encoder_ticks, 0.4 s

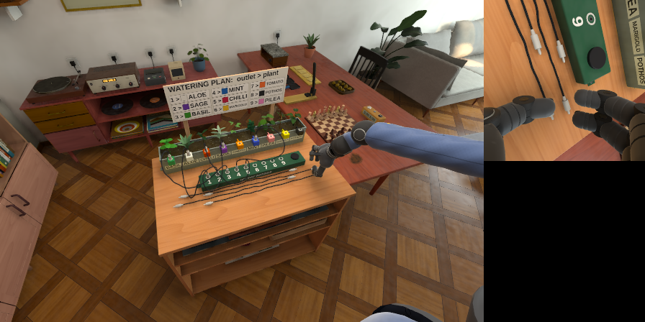R joints 59 63 -82 94 -43 -22 119, 829 -484 98, 45 7 -89, 88 -21 43, 22, tips 0 -23 158, 15 21 160, -15 21 160. Torso joints 904. Base. Camera 135 -21 920, 68 -9 -73, -14 -99 -1
2716,2765,1118,3112,1563,1803,3405,22,0,-23,158,15,21,160,-15,21,160,904,0,0,2048

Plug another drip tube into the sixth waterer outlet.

2755,2692,1081,2984,1428,1857,3266,22,0,-24,158,15,21,160,-15,21,160,904,0,0,2048
